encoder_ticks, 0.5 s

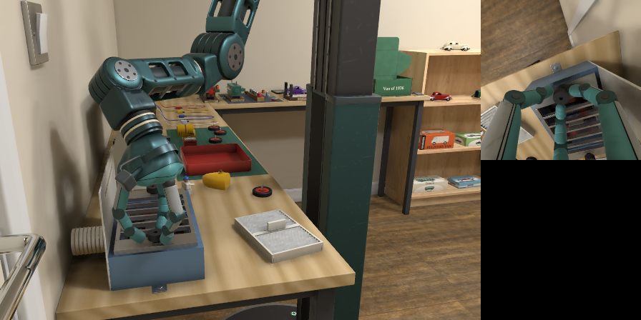R joints -49 24 68 40 -88 95, 314 376 87, 0 1 -100, 69 -72 -1, 31, tips 0 -23 152, 21 12 152, -20 12 153. Torso joints 809. Base. Camera 251 997 401, -12 -95 -30, -99 12 0
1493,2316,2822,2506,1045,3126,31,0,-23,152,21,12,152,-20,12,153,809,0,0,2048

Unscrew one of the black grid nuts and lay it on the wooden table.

1493,2326,2807,2507,1023,3092,5,0,-7,146,3,2,144,-2,1,144,809,0,0,2048
